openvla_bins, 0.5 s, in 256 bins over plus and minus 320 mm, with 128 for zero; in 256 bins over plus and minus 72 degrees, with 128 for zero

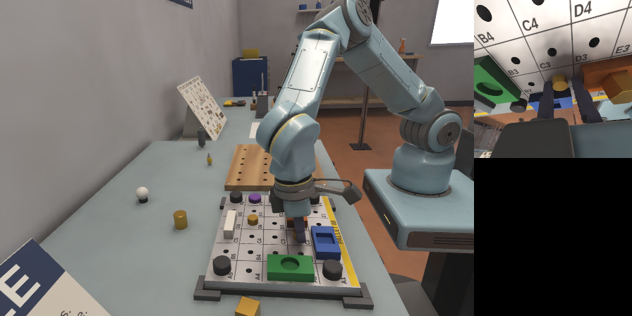R 116 139 525, 19 91 36, 11 -39 92, 27. Base. Camera 359, -5 -92 -38

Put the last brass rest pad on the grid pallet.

128 123 125 128 128 128 97 128 128 128
